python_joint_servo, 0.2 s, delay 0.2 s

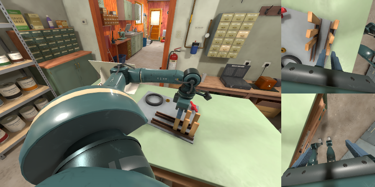R joints 131 42 -125 120 -66 72 -115, 379 -171 1079, 0 0 -100, 0 -100 0, 110. L joints 72 66 -70 113 -95 96 -11, 411 309 1000, 0 0 -100, -82 -57 0, 19. Torso joints 445. Base. Head 63 35. Camera 70 78 1389, 37 72 -58, 89 -46 0
right.servo_j([2.290, 0.732, -2.180, 2.089, -1.148, 1.262, -2.014])
right.gripper.move(0.110)
left.servo_j([1.249, 1.160, -1.224, 1.969, -1.665, 1.668, -0.184])
left.gripper.move(0.019)
torso.move(0.445)
base.move(0.000, 0.000, 0.000)
head.move(1.095, 0.618)

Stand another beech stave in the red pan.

left.servo_j([1.198, 1.158, -1.249, 1.961, -1.712, 1.609, -0.209])
